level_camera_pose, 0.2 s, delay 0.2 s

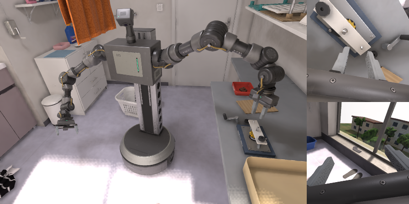R -644 807 879, 48 7 -87, -78 -41 -46, 110. L 477 558 678, 0 100 0, -40 0 92, 37. Base. Camera 1514, -4 56 83, 100 7 0
R339702470548507413422459454110 L619640419500600500460500592037 B500500500

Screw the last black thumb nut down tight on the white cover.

L622648432500600500404500527037
